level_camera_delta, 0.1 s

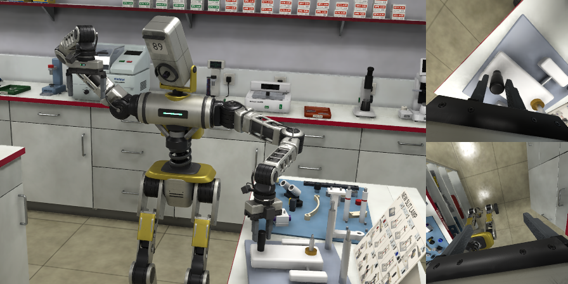R -434 363 1803, 0 100 0, -99 0 17, 110. L 184 738 1490, 0 100 0, 90 0 43, 37. Base. Camera 846, 1 28 96, 100 -4 0

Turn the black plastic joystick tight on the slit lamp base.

R500500500 L500500500500444500500 B500500500
